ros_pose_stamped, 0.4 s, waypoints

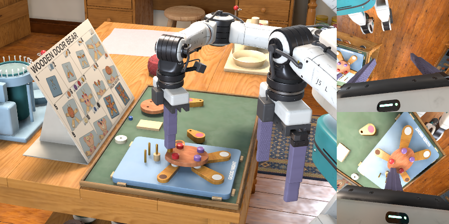R 475 -210 881, 0 0 -100, -17 99 0, 0. L 356 179 1021, 0 0 -100, 0 100 0, 128. Camera 750 1000 1601, -19 -87 -45, -98 21 1
right_pose: {position: {x: 0.4746, y: -0.2101, z: 0.8805}, orientation: {x: -0.083, y: 0.997, z: 0.002, w: 0.001}}
right_gripper: {position: 0.0000}
left_pose: {position: {x: 0.3560, y: 0.1787, z: 1.0208}, orientation: {x: 0.000, y: 1.000, z: 0.000, w: 0.000}}
left_gripper: {position: 0.1280}

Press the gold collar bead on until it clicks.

right_pose: {position: {x: 0.4743, y: -0.2101, z: 0.8660}, orientation: {x: -0.084, y: 0.996, z: 0.002, w: -0.002}}
right_gripper: {position: 0.0005}
left_pose: {position: {x: 0.3570, y: 0.1785, z: 1.0204}, orientation: {x: -0.001, y: 1.000, z: 0.000, w: 0.000}}
